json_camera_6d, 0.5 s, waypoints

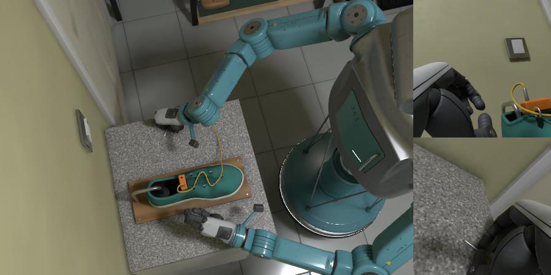R -127 -27 1492, -9 34 94, -95 -31 2, 0, tips 18 37 106, 19 54 108, 7 43 74. L -49 198 1291, -75 -37 55, 58 4 81, 1, tips 17 -36 106, 18 -59 108, 6 -44 74. Base. Camera 1400, -2 -32 -95
{"right": {"position": [-0.127, -0.027, 1.492], "rotation": [-0.303, 0.886, -0.351, -0.949, -0.314, 0.025], "gripper": 0.000, "thumb": [0.018, 0.037, 0.106], "index": [0.019, 0.054, 0.108], "middle": [0.007, 0.043, 0.074]}, "left": {"position": [-0.049, 0.198, 1.291], "rotation": [0.323, -0.927, -0.189, 0.583, 0.038, 0.812], "gripper": 0.001, "thumb": [0.017, -0.036, 0.106], "index": [0.018, -0.059, 0.108], "middle": [0.006, -0.044, 0.074]}, "base": [0.000, 0.000, 0.000]}

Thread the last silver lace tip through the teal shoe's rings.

{"right": {"position": [-0.127, -0.026, 1.494], "rotation": [-0.303, 0.887, -0.349, -0.949, -0.315, 0.026], "gripper": 0.000, "thumb": [0.019, 0.040, 0.104], "index": [0.020, 0.049, 0.106], "middle": [0.007, 0.043, 0.070]}, "left": {"position": [-0.049, 0.198, 1.291], "rotation": [0.323, -0.927, -0.189, 0.583, 0.038, 0.812], "gripper": 0.001, "thumb": [0.018, -0.036, 0.106], "index": [0.018, -0.059, 0.108], "middle": [0.006, -0.044, 0.074]}, "base": [0.000, 0.000, 0.000]}
